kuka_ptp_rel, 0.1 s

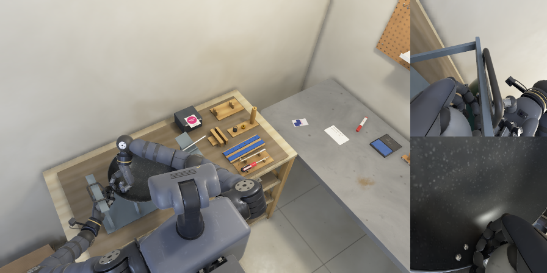R joints 59 -1 -55 56 83 -99 160, 509 117 182, -15 85 -50, -61 -48 -64, 0, tips 18 36 106, 19 54 108, 7 44 66, -10 41 60, -22 41 54. L joints 45 48 -96 82 52 50 121, 512 119 176, 2 -92 38, -96 8 25, 0, tips 18 -37 106, 19 -55 108, 6 -45 66, -10 -42 59, -22 -41 54. Torso joints 774. Base. Camera -295 183 1478, 52 -34 -78, -52 -85 2

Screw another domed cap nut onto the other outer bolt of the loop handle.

R: PTP_REL {A1 -0.05, A2 0.08, A3 0.02, A4 0.19, A5 0.01, A6 -0.01, A7 0.08}
L: PTP_REL {A1 -0.01, A2 0.03, A3 0.02, A4 0.10, A5 0.02, A6 -0.05, A7 -0.09}
L: GRIP(0.1)
L: SET_ring({ring_x -1.0, ring_y 0.0, ring_z -0.8})
